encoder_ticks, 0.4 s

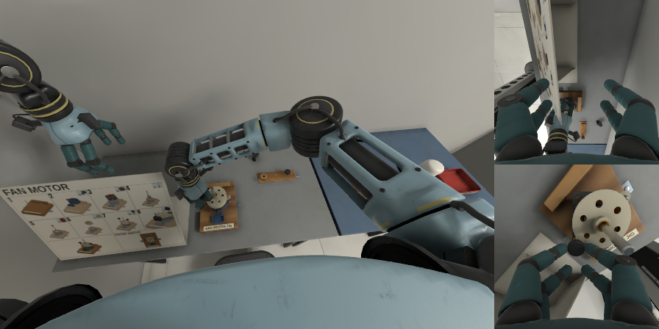R joints 84 -8 -108 81 -90 69 43, 351 132 909, -6 6 -100, -69 -72 0, 22, tips 19 -20 131, 19 18 131, -19 15 130, -19 -15 130. L joints 119 72 -108 114 -78 95 40, 420 312 1115, 0 0 -100, 100 -3 0, 77, tips 18 47 131, 19 -47 131, -19 -47 131, -19 46 131. Torso joints 770. Base. Head -8 57. Camera 123 -7 1456, 53 -8 -84, -14 -99 0
3005,1961,825,2974,1026,2834,2540,22,19,-20,131,19,18,131,-19,15,130,-19,-15,130,3401,2868,818,3346,1157,3130,2498,77,18,47,131,19,-47,131,-19,-47,131,-19,46,131,770,0,0,2048,1958,2699

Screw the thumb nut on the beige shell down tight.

3009,1962,821,2979,991,2812,3016,4,19,-10,127,19,4,126,-19,2,125,-19,-1,126,3401,2868,818,3346,1157,3130,2498,77,18,47,131,19,-46,131,-19,-46,131,-19,46,131,770,0,0,2048,1958,2699
